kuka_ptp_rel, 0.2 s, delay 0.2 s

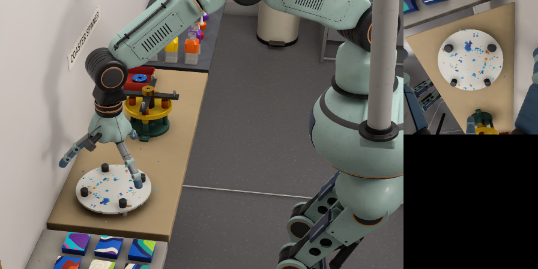R joints -40 54 64 -5 57 78, 482 419 889, 0 1 -100, 81 -58 0, 142, tips 0 -109 127, 95 55 129, -95 55 129. Torso joints 291. Base. Camera -41 1542 1840, 22 -79 -57, -96 -28 2

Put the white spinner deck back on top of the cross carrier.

PTP_REL {A1 0.15, A2 2.06, A3 -0.16, A4 -0.08, A5 -1.90, A6 -0.47}
SET_thumb({thumb_x 0.0, thumb_y 1.3, thumb_z 0.8})
SET_index({index_x -0.8, index_y -0.5, index_z 1.6})
SET_middle({middle_x 0.8, middle_y -0.4, middle_z 1.6})
